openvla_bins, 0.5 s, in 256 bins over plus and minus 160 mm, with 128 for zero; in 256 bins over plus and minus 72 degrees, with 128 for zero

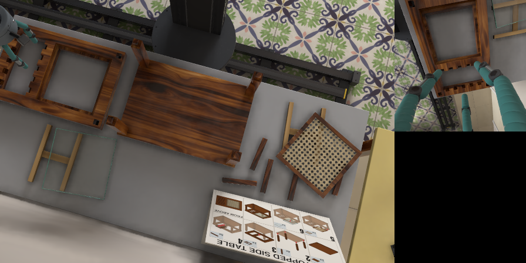R -563 -258 1190, -2 21 98, 27 94 -20, 89. Base. Camera 1350, 0 -15 -99

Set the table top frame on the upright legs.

129 139 210 134 132 131 176 128 128 128
